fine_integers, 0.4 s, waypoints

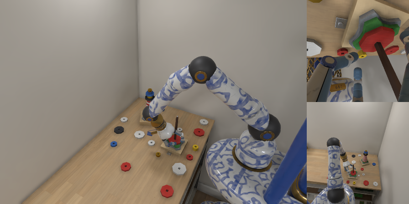R 407 67 75, -31 -45 -84, 10 -89 44, 69, tips 0 -7 145, 75 43 144, -29 17 147. Base. Camera 2 738 843, 53 -64 -56, -76 -65 2
40702,6716,7499,26333,311,-4531,6898,0,-741,14532,7536,4262,14396,-2907,1663,14663,0,0,0

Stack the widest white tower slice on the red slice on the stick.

36517,13325,7672,26346,-782,-4735,6890,0,-794,14609,7548,4280,14389,-2910,1657,14657,0,0,1
